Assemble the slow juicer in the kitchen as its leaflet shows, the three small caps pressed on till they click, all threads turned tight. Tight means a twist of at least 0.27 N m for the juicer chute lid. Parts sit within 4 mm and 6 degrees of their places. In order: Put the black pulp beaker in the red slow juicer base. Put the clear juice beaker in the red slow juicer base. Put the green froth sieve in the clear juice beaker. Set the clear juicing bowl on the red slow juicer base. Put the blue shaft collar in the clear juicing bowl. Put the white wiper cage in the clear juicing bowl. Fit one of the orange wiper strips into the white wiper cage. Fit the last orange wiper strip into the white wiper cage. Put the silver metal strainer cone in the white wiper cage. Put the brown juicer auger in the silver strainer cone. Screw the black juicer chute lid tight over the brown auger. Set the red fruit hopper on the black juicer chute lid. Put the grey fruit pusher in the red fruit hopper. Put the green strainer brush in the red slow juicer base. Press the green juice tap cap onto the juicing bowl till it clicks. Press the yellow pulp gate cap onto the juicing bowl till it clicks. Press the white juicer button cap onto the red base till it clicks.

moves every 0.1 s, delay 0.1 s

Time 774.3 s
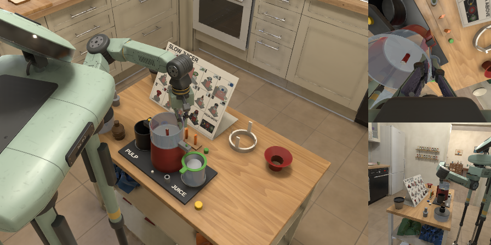C544 R496724482503600491597499525007e419676536

hold
hold
hold
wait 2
R500492500
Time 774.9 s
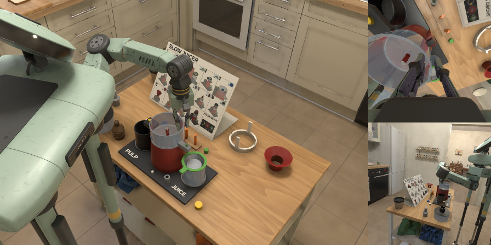C544 R496724482503600491597499525022e419676536

R500482500
R500472500
R499468502500500500526
R494473516
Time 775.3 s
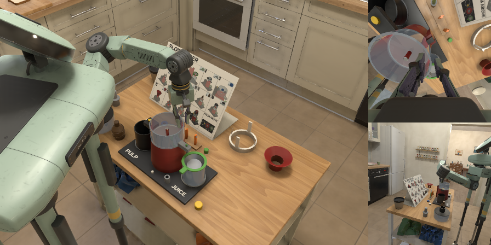C544 R496718482503600491597499525022e419673535

R487485532501499500500
R482497545502499501500
R480506550
R479511551501499501500e461507501
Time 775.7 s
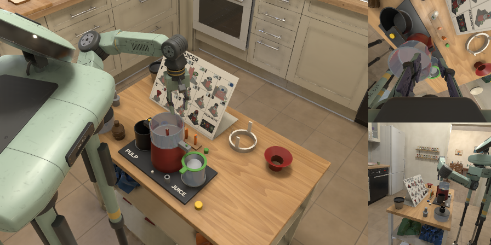C544 R492710491504600492597498526040e410673535

R479513551502499501500e460500497
R479514550e465503497
R480519550502499501500
R482528544502499501500
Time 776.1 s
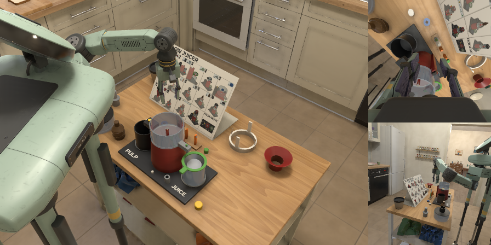C544 R482715514502600495596499527048e395675535

R485537537502499501500
R490545526502499501500
R494551516503499500500
R497555507503499500500
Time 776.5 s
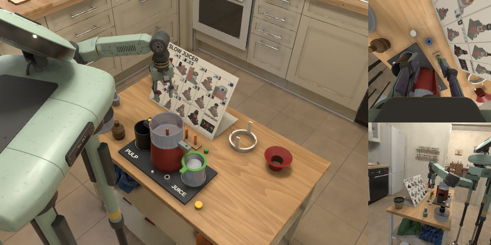C544 R475730530501600496596500528048e386684535

R499555502
R500555500501499501500
R500550500502499501500
R500538499
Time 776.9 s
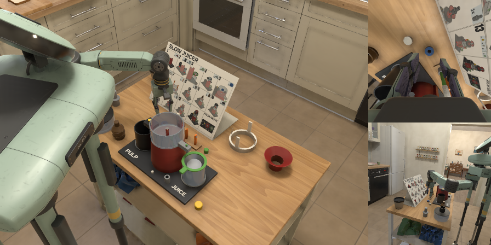C544 R475752532500600499596500529048e384695536

R500525499
R500512500
hold
hold
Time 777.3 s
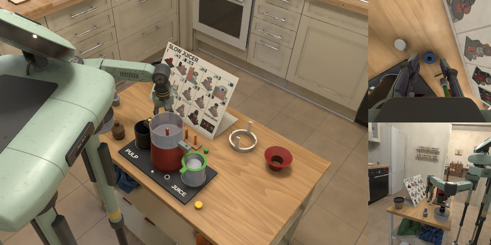C544 R475764532500600500595500530048e384700537

hold
hold
R500507500
R499513501
R499516501
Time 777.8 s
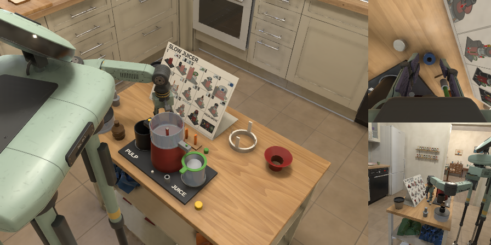C544 R475766532500600500595500530048e384700537

R500512500
R500507499
hold
R500500500
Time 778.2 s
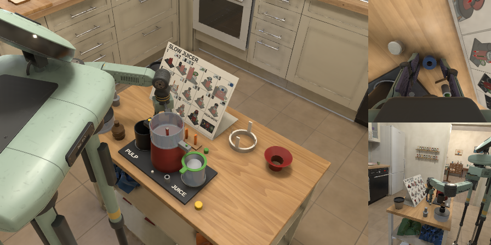C544 R474770532500600500595500530048e384703537

R500499500500500500475
hold
R500500500
hold
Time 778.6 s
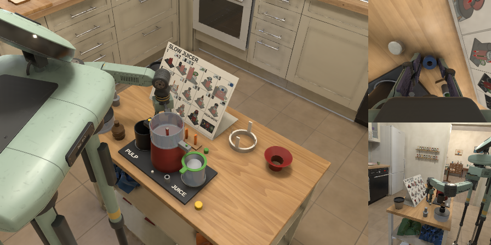C544 R474770532500600500595500530037e384703537

hold
hold
hold
hold
R500493500
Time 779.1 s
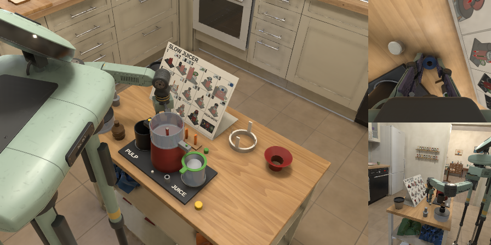C544 R474770532500600500595500530030e384703537

R500483500500499500500
R500469500500497500500e499488500
R500459500500495500500
R500452501500493500500
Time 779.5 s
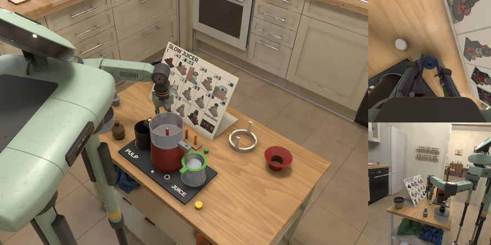C544 R474761532500600500595500532030e384700537

R500448500500493500500
R500446499500493500500
R500447497500492501500
R500449490500492501500
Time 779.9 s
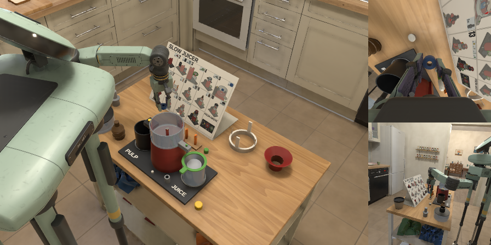C544 R474742532501600501591499541030e384689536

R501451482499492500500
R501458472499492500500
R501464464499492500500
R500473456500492501500
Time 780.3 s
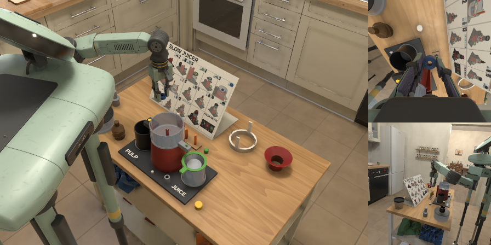C544 R475721523500600500585500552030e386678534

R500479451500492501500
R500484450499493500500
R501486448499493500500
R503492448499492500500e519482495
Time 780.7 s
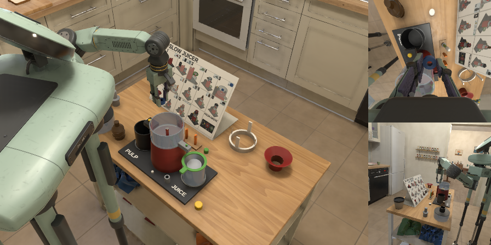C544 R475712503500600501579499561030e390667532

R506499449499491500500e529494501
R510511453499491500500e535502504
R512519462499492500500e539513508
R511522475499494500500e531514507
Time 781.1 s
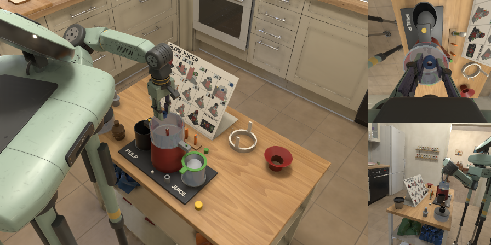C544 R477712485500600501572499569030e401663531

R509518486
R504510495
R501503498
R500500500500499500500
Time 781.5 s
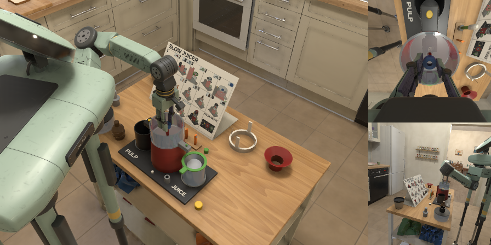C544 R481719478500600500568500573030e410666533

hold
hold
R500504500
R501508500
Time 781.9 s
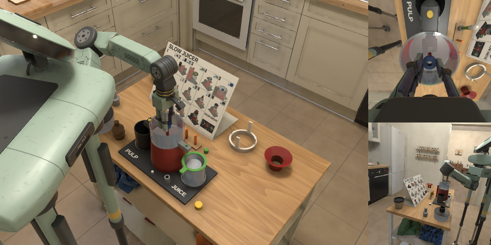C544 R481719478500600500568500574030e410666533

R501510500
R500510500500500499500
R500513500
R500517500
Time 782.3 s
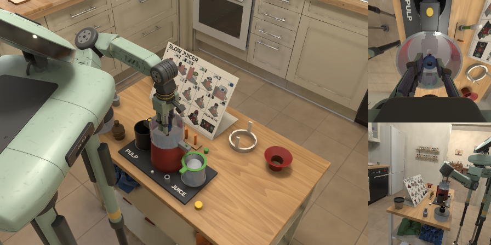C544 R481723478500600500568500574029e410668534

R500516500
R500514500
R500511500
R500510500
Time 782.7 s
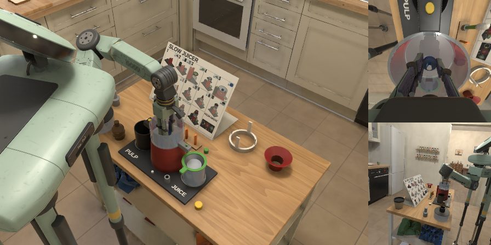C544 R481729478500600500568500574029e410670534

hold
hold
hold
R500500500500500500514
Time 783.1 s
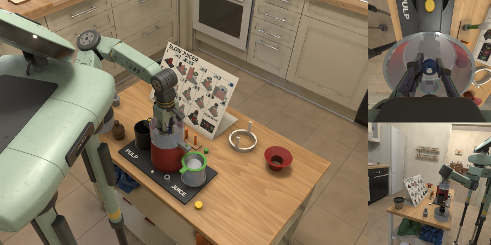C544 R481731478500600500568500574028e411671535

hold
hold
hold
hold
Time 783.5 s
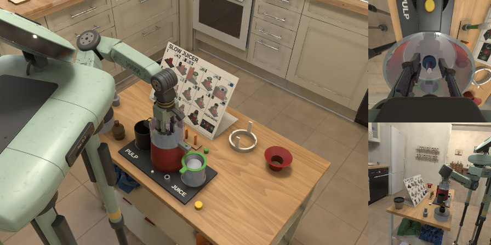C544 R481731478500600500568500574042e411671535

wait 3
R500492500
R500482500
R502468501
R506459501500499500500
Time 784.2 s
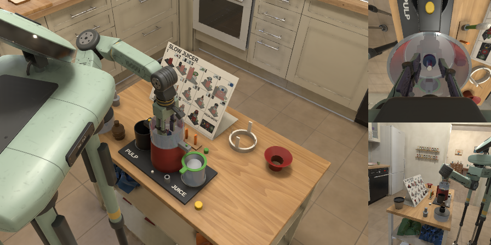C544 R481728478500600500568500574042e410670534

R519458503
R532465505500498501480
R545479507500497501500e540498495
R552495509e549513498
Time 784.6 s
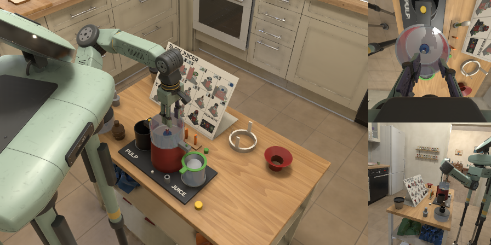C544 R488712479500600500566500575041e415663531

R555507509500498500500e548516497
R555512509
R556513509501498499500
R556513510
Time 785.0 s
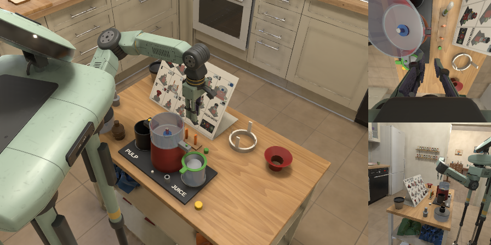C544 R509712483499600499564501577022e434667530

R556513510501498499500
R555514509
R553518509500498499500
R550523509
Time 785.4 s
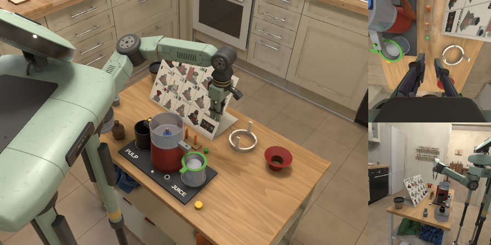C544 R532717487499600500562501578022e451670523

R543533508501498498500e528515485
R536542506501498498500e525517487
R524548504501498499500
R513547502
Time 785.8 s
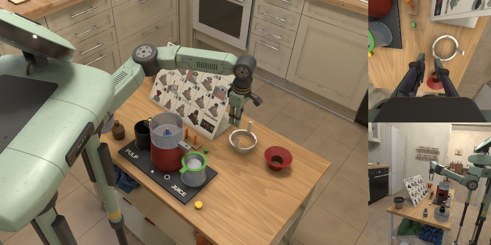C544 R550730491499600499560501580022e465677516

R505540501501499499500
R502527501
R500514500
hold
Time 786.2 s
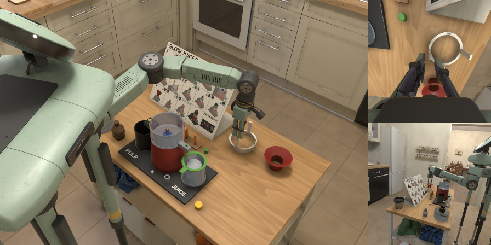C544 R554745491499600500559500581022e468684516

hold
hold
R499505501
R498510501
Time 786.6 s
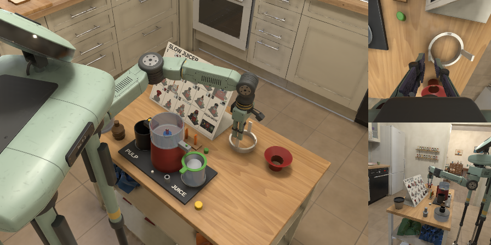C544 R554747491500600500559500581022e467685517

R498515501
R499515500
R500513500
R500509500
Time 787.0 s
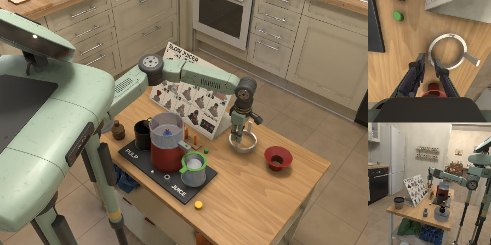C544 R553752492499600500559500581022e467687517

R500505500
R500502500
hold
R500500500500500500478
hold
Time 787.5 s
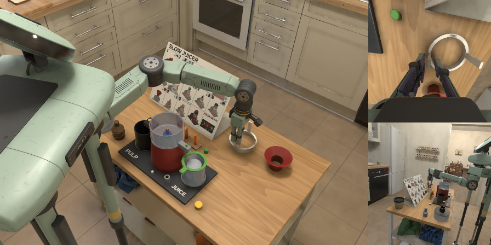C544 R553754492500600500559500581022e467688518

hold
hold
hold
hold
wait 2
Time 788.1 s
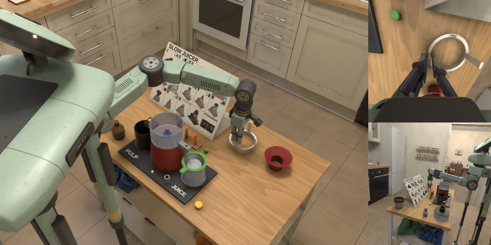C544 R553754492500600500559500581008e467688518

hold
hold
hold
hold
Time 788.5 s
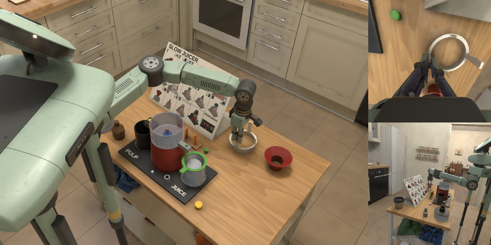C544 R553754492500600500559500581005e467688518

R500491500
R500481500
R500467500
R500456500500501499500
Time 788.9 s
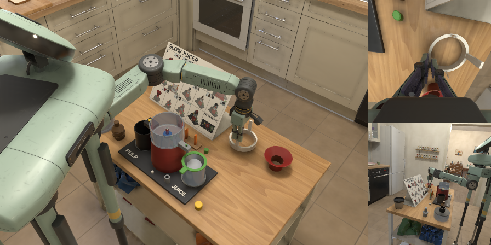C544 R553751492499600500559500581005e467687517

R500447500500502500500
R500444500
R499445499500501500500
R495446498500502500500
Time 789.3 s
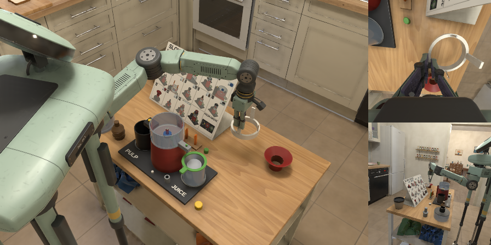C544 R553731492500600500560500580005e466677515

R486449496
R477453494500502500500
R466462491
R457471488500502501500
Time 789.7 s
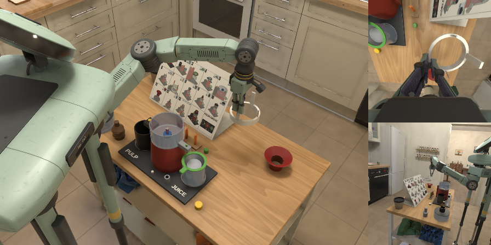C544 R548709490500600500562500579005e462667514

R450481486500502501500
R447486486
R447490486500501501500
R448490486
